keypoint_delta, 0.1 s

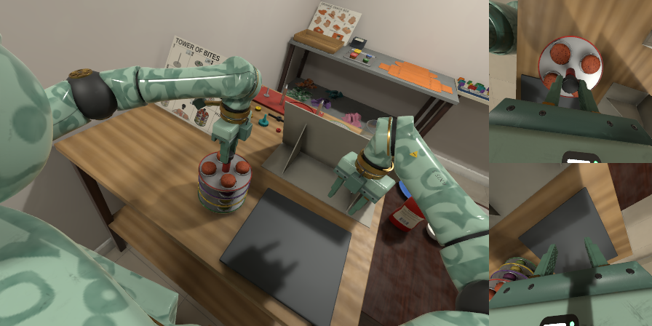R 323 430 337, 0 100 0, 64 0 -77, 52. L 24 417 447, 0 100 0, 46 0 89, 30. Base. Camera 605, 11 70 71, 99 -16 0

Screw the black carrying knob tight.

R500500500 L501501498508499481492499525 B500500500
